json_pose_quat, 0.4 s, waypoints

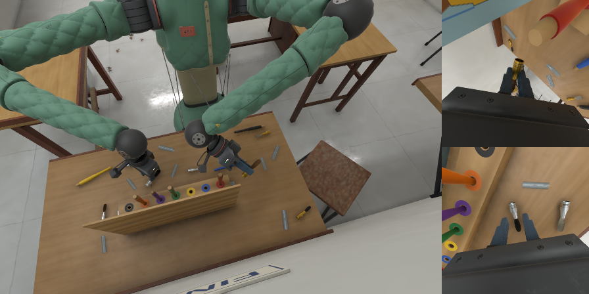R 707 -325 56, 10 -9 -99, -71 -70 0, 30. L 813 28 150, 52 65 -56, -78 10 -62, 13. Base. Camera 1032 -122 807, -44 11 -89, 25 97 0
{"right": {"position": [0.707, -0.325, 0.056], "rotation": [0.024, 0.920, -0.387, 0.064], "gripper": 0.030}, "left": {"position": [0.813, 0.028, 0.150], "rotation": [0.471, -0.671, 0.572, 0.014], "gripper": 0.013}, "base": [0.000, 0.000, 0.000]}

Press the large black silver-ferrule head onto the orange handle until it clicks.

{"right": {"rotation": [0.025, 0.920, -0.387, 0.064]}, "left": {"position": [0.798, -0.012, 0.174], "rotation": [0.576, -0.495, 0.647, 0.069], "gripper": 0.000}}
